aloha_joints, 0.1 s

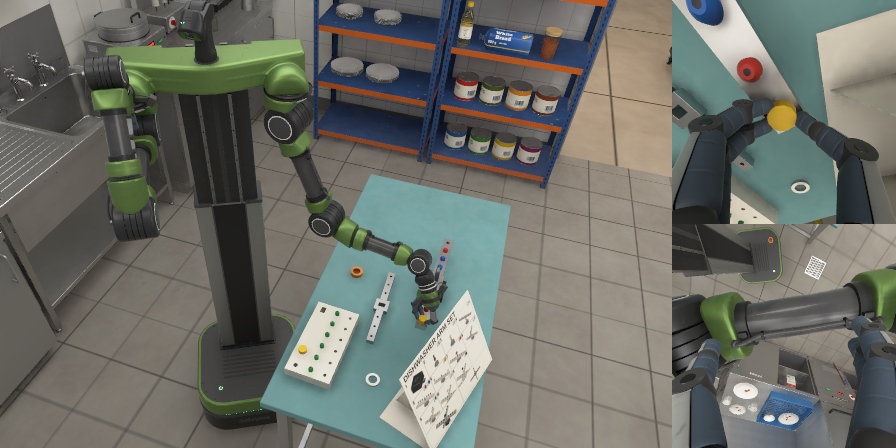R joints -4 81 128 -3 110 2, 253 -202 1658, 0 0 -100, 100 0 0, 126, tips 0 -75 146, 12 74 147, -12 74 147. L joints 56 15 71 26 -55 137, 408 639 947, -1 -1 -100, 93 37 -1, 20, tips 0 19 144, 12 -19 146, -12 -18 146. Torso joints 844. Base. Camera 1488 93 2451, -72 15 -68, 17 98 3
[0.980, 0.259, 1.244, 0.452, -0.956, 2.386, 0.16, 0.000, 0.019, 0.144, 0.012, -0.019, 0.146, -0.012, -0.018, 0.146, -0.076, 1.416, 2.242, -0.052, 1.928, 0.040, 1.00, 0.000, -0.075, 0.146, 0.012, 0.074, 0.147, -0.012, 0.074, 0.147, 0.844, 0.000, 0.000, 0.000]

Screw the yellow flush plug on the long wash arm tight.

[1.015, 0.298, 1.189, 0.613, -1.102, 2.042, 0.05, 0.000, 0.016, 0.143, 0.012, -0.017, 0.145, -0.012, -0.016, 0.145, -0.076, 1.417, 2.242, -0.052, 1.927, 0.041, 1.00, 0.000, -0.075, 0.146, 0.012, 0.074, 0.147, -0.012, 0.074, 0.147, 0.844, 0.000, 0.000, 0.000]
